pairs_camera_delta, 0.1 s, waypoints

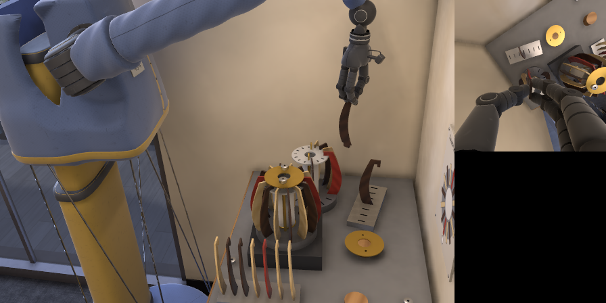R 401 -175 1484, 3 86 51, -74 36 -57, 0, tips 0 -11 175, 15 10 177, -15 10 177. Base. Camera 1071, -10 -86 -51

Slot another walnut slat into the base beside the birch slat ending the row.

position x=-86 y=-35 z=+70 rotation rx=+6.2 ry=+24.0 rz=+17.7 thumb thumb_x=+0 thumb_y=+27 thumb_z=-16 index index_x=+0 index_y=-21 index_z=-10 middle middle_x=+0 middle_y=-21 middle_z=-10 | base forward=+0 left=+0 turn_left=+0.0
